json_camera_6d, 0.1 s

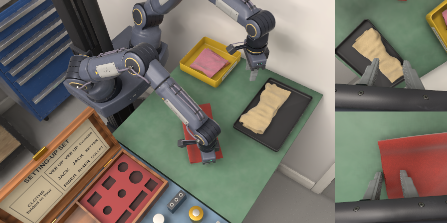R 148 175 1164, 9 49 87, -12 -86 50, 33. L 305 -144 1107, 10 55 83, -12 -82 56, 43. Camera 1091, -10 -55 -83
{"right": {"position": [0.148, 0.175, 1.164], "rotation": [-0.988, 0.150, 0.022, -0.119, -0.858, 0.500], "gripper": 0.033}, "left": {"position": [0.305, -0.144, 1.107], "rotation": [-0.988, 0.153, 0.020, -0.116, -0.822, 0.557], "gripper": 0.043}}

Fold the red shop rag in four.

{"right": {"position": [0.147, 0.172, 1.170], "rotation": [-0.988, 0.153, 0.019, -0.126, -0.870, 0.476], "gripper": 0.028}, "left": {"position": [0.305, -0.144, 1.107], "rotation": [-0.988, 0.153, 0.020, -0.116, -0.823, 0.557], "gripper": 0.043}}
